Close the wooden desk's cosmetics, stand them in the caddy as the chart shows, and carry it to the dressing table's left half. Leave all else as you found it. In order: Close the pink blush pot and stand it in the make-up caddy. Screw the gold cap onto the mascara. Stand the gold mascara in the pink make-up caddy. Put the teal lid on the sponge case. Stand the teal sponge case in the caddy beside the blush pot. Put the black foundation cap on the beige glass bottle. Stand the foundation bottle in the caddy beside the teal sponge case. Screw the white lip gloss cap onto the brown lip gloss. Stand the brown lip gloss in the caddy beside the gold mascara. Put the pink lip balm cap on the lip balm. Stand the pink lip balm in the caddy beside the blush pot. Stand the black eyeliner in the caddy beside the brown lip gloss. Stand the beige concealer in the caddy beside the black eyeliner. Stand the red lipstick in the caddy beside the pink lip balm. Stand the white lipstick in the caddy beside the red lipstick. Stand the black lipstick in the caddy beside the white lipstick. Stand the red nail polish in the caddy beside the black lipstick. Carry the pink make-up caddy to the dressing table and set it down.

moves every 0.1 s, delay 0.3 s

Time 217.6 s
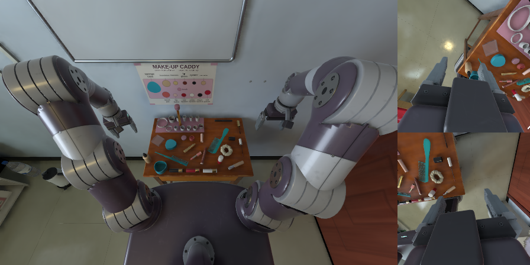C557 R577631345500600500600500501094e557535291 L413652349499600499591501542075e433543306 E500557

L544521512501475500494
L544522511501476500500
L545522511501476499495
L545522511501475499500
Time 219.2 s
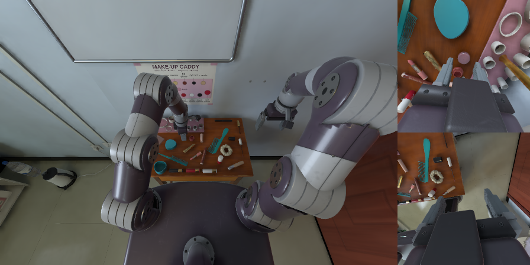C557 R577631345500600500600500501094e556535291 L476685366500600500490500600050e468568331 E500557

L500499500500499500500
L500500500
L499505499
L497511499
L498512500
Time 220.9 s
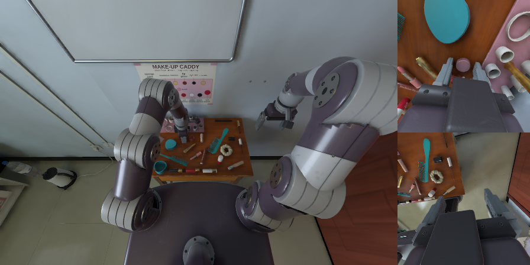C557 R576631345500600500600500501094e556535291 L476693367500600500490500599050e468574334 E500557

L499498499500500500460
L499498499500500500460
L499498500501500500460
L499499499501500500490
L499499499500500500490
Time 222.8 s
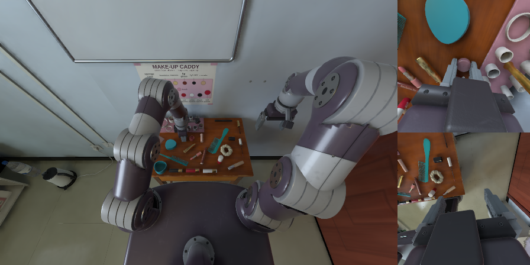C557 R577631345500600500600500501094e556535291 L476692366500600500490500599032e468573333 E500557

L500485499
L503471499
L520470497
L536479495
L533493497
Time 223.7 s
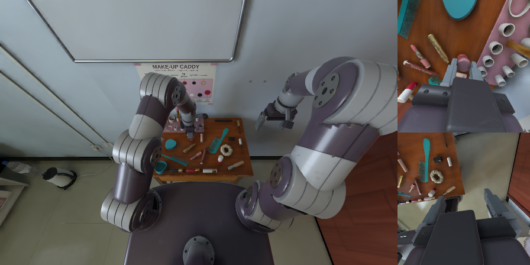C557 R576631345500600500600500501094e556535291 L488682365499600500489500599032e475567328 E500557

L499499499500475500500
L499499499500484500500
hold
hold
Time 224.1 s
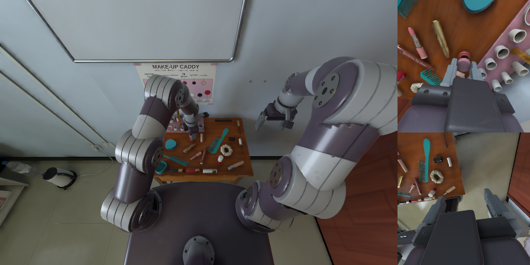C557 R577631345500600500600500501094e556535291 L489683365500600500459500591032e476568328 E500557

hold
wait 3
L500504500498500503500
L499508500496500506500
L499509500496500506500
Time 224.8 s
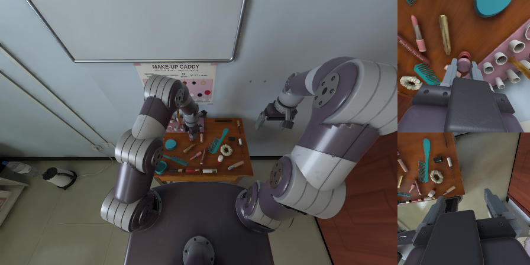C557 R576631345500600500600500501094e556535291 L489683365500600500451500587032e476568328 E500557

L499509500496500506500
L498507500
L499504500
L499501499
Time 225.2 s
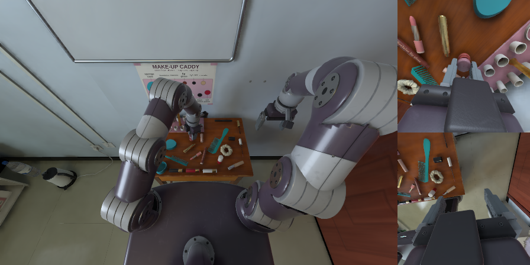C557 R576631345500600500600500501094e556535291 L489687365492600494451501587032e479574331 E500557

L498500498
hold
L498500499
L498500499501500499500
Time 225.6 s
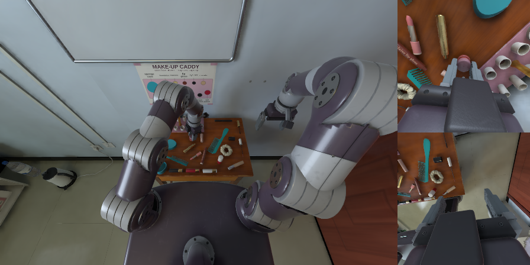C557 R576631345500600500600500501094e556535291 L488689365490599493451502587032e479575331 E500557

L499500499502500497500
L500500499503500495500
L499501499504500495500
L499501499504500495500
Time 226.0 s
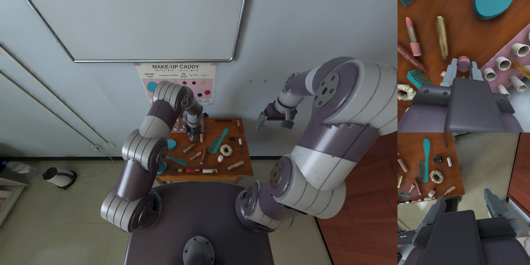C557 R576631345500600500600500501094e556535291 L488689365490599493451501587032e479575331 E500557

L499500499503500496500
L499500499
hold
hold
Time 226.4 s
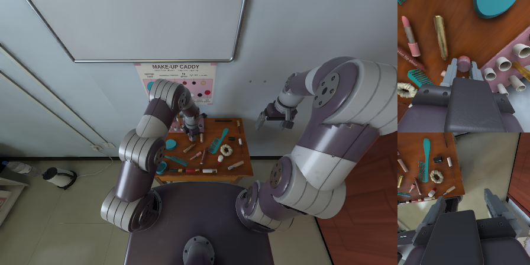C557 R577631345500600500600500501094e556535291 L488689365498600499451500587032e476572331 E500557

L499504500
L500506500501502500500
L500507499501512500500
L499507499500525500500
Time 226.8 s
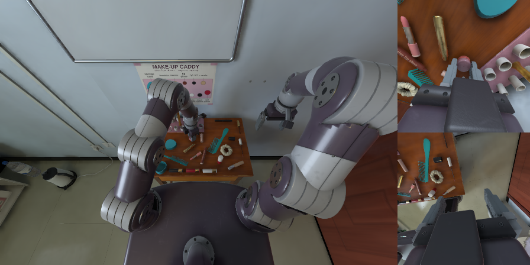C557 R576631345500600500600500501094e556535291 L488690365499600499451500587032e476573331 E500557

L499507499499537500500
L499507499500546500500
L499507500500550500500
L499506500500550500500
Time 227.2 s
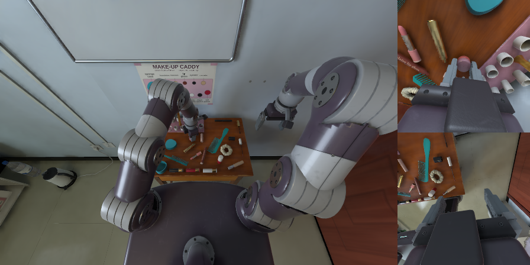C557 R576631345500600500600500501094e556535292 L488690366499600500475500597032e476573332 E500557

L499506500500550500500
L499506500500550500500
L499506501500550500500
L500506501500550501500
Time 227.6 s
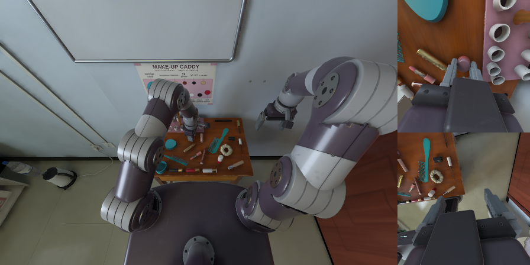C557 R576631345500600500600500501094e556535292 L488690366500600500546500589032e476573332 E500557

L500506500500550501500
L499506499500550500500
L499506499500550500500
L500506499500550501500
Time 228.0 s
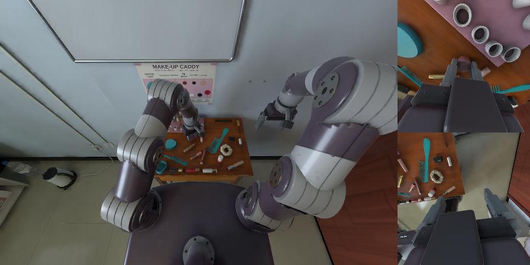C557 R577631345500600500600500501094e556535292 L488690366499600500594501534032e476573331 E500557

L500506499500550501500
L500505499499551500500
Re500501500 L500505498499551500500e501502505
L500505498500550500500
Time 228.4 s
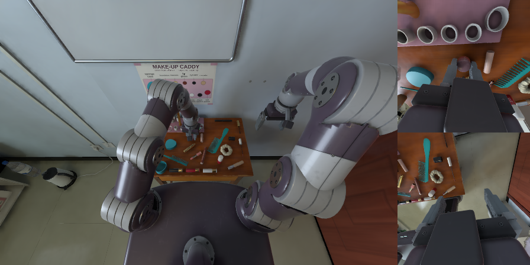C557 R577631345500600500600500501094e556535291 L488690366500600501592501461032e476573331 E500557

L500505498500550500500
L499505498500550501500
L499505498500550501500
L499505497500550501500
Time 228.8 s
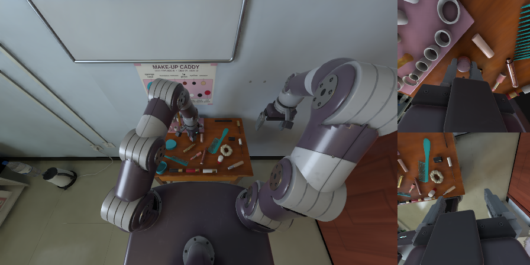C557 R577631345500600500600500501094e556536291 L488691366500600500540500408032e476573332 E500557

L500505497500550500500
L499505497500550500500
L499504497500550501500
L499504497500550501500
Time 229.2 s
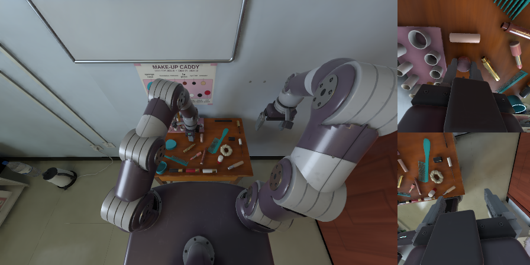C557 R577631345500600500600500501094e556536291 L488691366500600500476500403032e476573332 E500557

L499504497499550500500
L498504497499549500500
L498504497500542501500
L499504498500533501500
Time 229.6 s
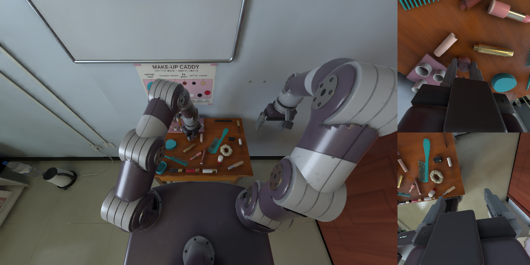C557 R576631345500600500600500501094e556536291 L488691366500600500412500453032e476573332 E500557

L499504498500519500500
hold
hold
hold
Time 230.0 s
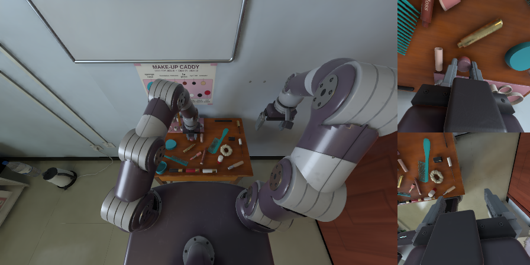C557 R576631345500600500600500501094e556536291 L488691366500600500400500507032e476573332 E500557

L498490497
L497476494499499500500
L492469485500496500500
L484470473500492500500
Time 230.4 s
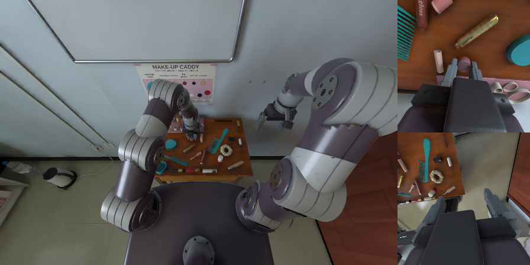C557 R576631345500600500600500501094e556536291 L488691366500600500400500509032e476573332 E500557

L476472467499487500500
L470474468499483501500
L462479482499479501500
L457485498499477500500
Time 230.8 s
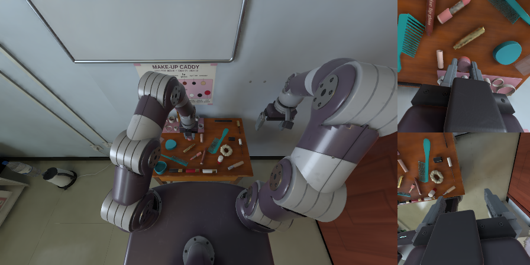C557 R576631345500600500600500501094e556536291 L483678358500600501400500501032e471558322 E500557

L459495518499478500500
L465504534499481501500
L471509543500484501500
L476512546501487500500
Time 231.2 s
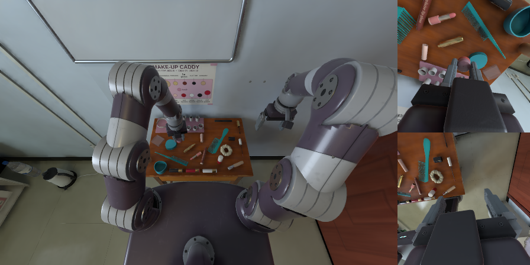C557 R577631345500600500600500501094e556536291 L468670353501600500405501470032e460553320 E500557

L479514547501488500500
L481515544501490501500
L487517532502493501500
L493518518
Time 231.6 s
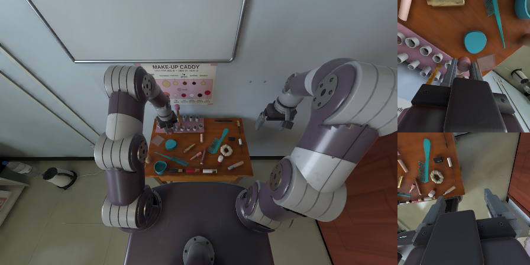C557 R577631345500600500600500501094e556536290 L456675371501600499414500449032e454564330 E500557

L497511508501499500500
hold
L500500499
hold
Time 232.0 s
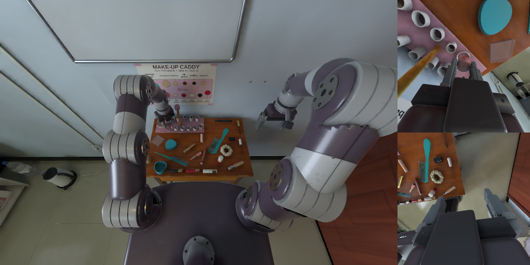C557 R577631345500600500600500501094e556536290 L451682383500600499419500442032e452573336 E500557

hold
hold
hold
L500505498
L499511498501500500500
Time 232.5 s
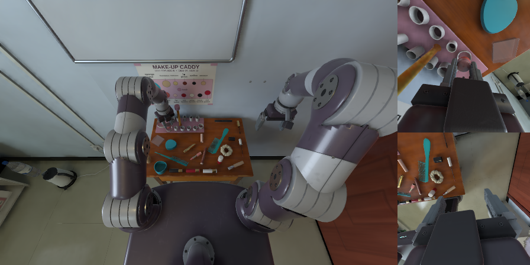C557 R577631345500600500600500501094e556536290 L451683383500600500419500442032e452574336 E500557

L499511499
L500508499
L500506499
L500505499
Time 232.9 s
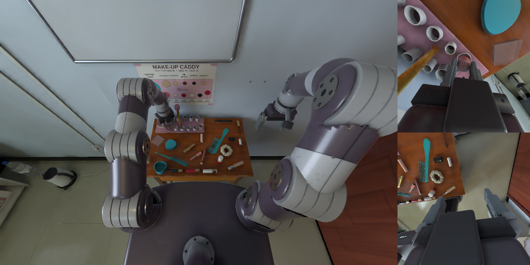C557 R577631345500600500600500501094e556536290 L451686383500600500419500442032e452576337 E500557

L500503499
hold
hold
hold
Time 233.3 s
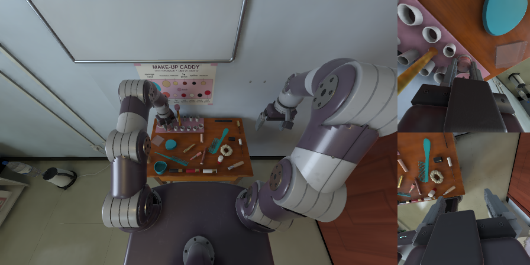C557 R577631345500600500600500501094e556536290 L451689383500600500419500442032e452578338 E500557

L499500499
L499501499500500500510
L500501500500500500509
hold
L500499499
hold
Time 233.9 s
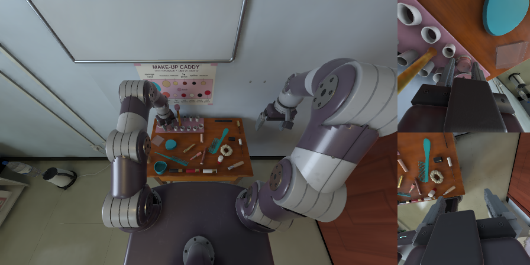C557 R577631345500600500600500501094e556536290 L451689383500600500419500442041e452578338 E500557

hold
R496513513502500500490 L500485498500498500500
R493528527504500500480 L501473495500495500500
R492534533505500500500 L505475486499483501500
R492534533506499500490 L509483476498469501500
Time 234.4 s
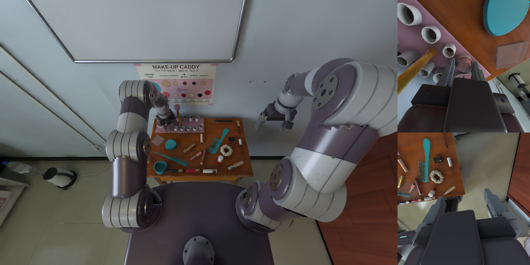C557 R576633347500600501600500501092e557537293 L451687383500600500419500441041e452576337 E500557

R492533533507499500500 L511487470498462501500
R491533532507500500491 L512489470498459501500
R491533533506500500500 L512492472498457501500
R492533534506500499490 L512494475498457502500
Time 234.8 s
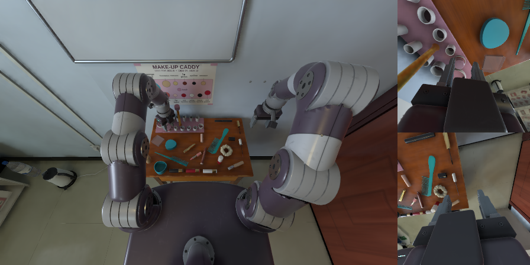C557 R573647360500600507600500502064e558543303 L454680375499600499442499419041e453569333 E500557

R491533534506500500500 L512495478498457503500
R491533533506500500496 L512496481499457503500
R492533533506500500500 L512497484499458503500
R492533533507500500500 L512498486499458503500
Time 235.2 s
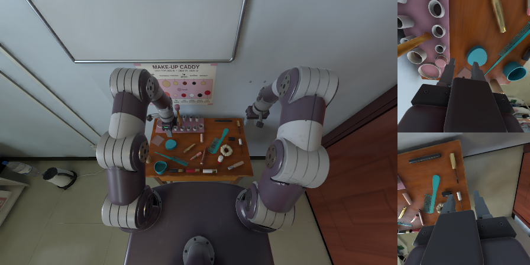C557 R569663376500599515600500502045e559557320 L460676363497600496510496401041e458561327 E500557

R491533533507500500500 L512499489500458504500
R492531531506500500500 L512500491500458504500
R495519519 L511501492500458504500
L511502493500458505500
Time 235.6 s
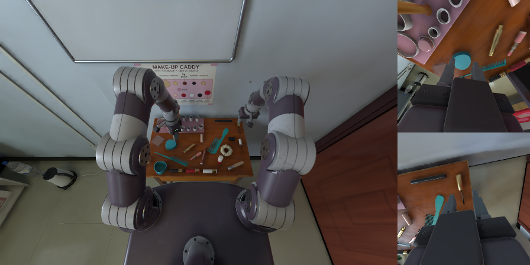C557 R565678391500597523600500502041e558571331 L465675358495600493567498426041e462559324 E500557

R499498501 L511502494501458505500
L512502496502458505500
L512503498502458506500
L511504499502458506500
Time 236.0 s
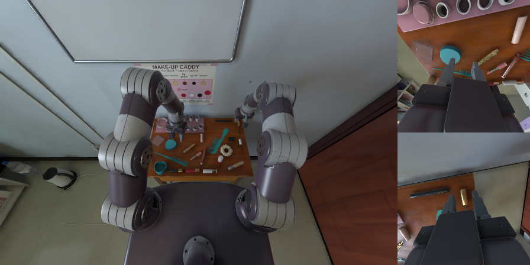C557 R564683396500597525600500502041e557577334 L470676355492599490598506481041e466560324 E500557

L511504499503458506500
L511504498503458507500
L512504499504458507500
L512504499504459507500
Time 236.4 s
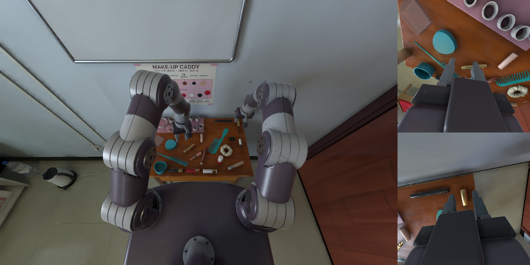C557 R564683396500597526600500502041e557577334 L475678355490599488589515543041e471563325 E500557

L511504499504459507500
L511504499505459507500
L511503498506459508500
L511503497506459508500
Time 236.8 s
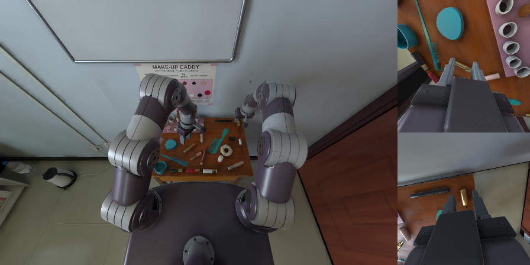C557 R564683396500597526600500502041e557577334 L481680355486598486545519587041e475566326 E500557

L511502495506459508500
L511502494506459508500
L511502494507459509500
L511501494507462508500
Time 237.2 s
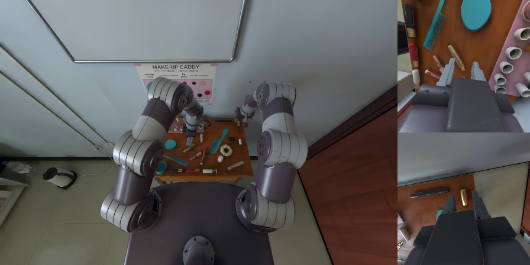C557 R564683396500597526600500502041e557577334 L486682354483597485483513598041e480569326 E500557

L506500495504476505500
hold
hold
hold
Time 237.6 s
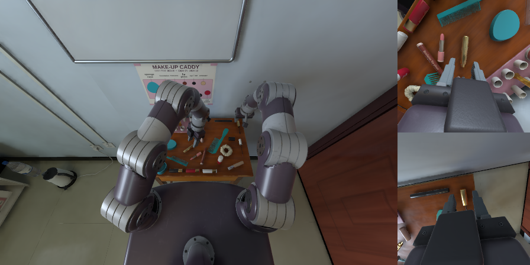C557 R564683396500597526600500502041e557577334 L490683352480597483438501579041e483570325 E500557

L500499500
hold
hold
L499499499
hold
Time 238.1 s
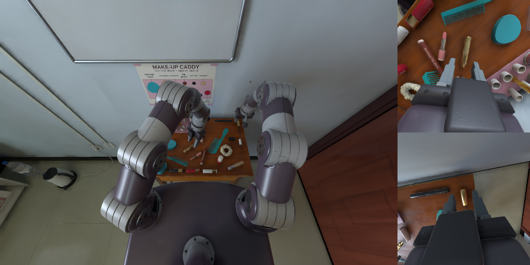C557 R564683396500597526600500502041e557577334 L490683352480596483436500577041e483571325 E500557

hold
hold
hold
R499498498
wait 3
R498504501 L497507499501499500500
R497509503 L495515499
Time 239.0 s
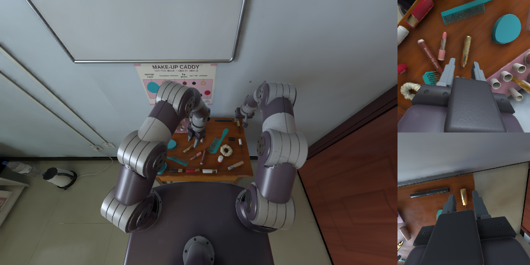C557 R564683396500597526600500502041e557577334 L490683352480596483436500577041e483571325 E500557

R498512504 L495517498
R499512504501500500500 L496515497
R499510502 L497511497
R499507500 L497507497
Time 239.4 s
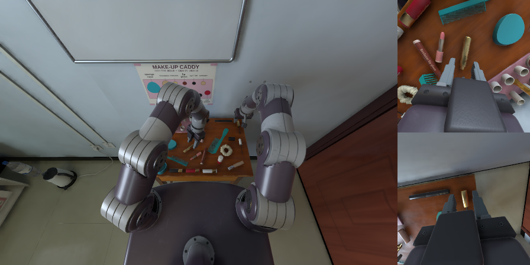C557 R563687397500597525600500502041e557580335 L489688352480597483435500576041e484574327 E500557

R500504501 L498504498
R500503501 L499503499
R499504500 L499503499
R499504500 L499502499
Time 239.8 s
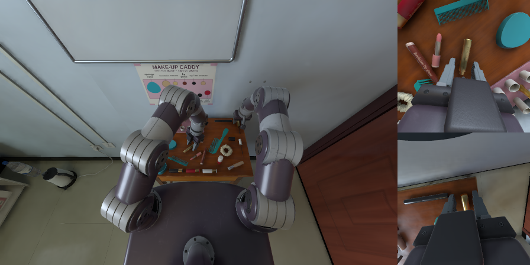C557 R563691398499596526600500502041e557583337 L488692351480597483435500576041e484576328 E500557

L499501499
hold
hold
R499501500
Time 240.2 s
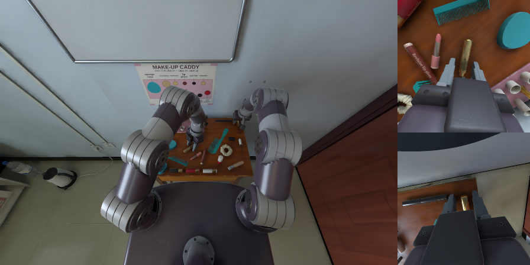C557 R563691399500596527600500501041e557584338 L488693351480597484435500576041e484577329 E500557

R499499500500500500460 L499500499500500500460
hold
hold
hold
hold
